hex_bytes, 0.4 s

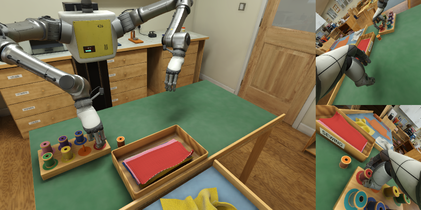R -225 533 539, 0 100 0, 54 0 -84, 30, tips 14 25 134, 26 71 136, 7 71 135, -12 46 60. L 80 424 837, 0 100 0, 30 0 95, 50, tips 13 -18 134, 25 -84 135, 7 -83 135, -11 -84 131. Base. Camera 1360, 2 55 84, 100 -4 0

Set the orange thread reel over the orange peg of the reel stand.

8008008008008008008F47F07AC8017F387180180087480280D7D785F800800800800800800857800800800800800800800800800800800800800800800
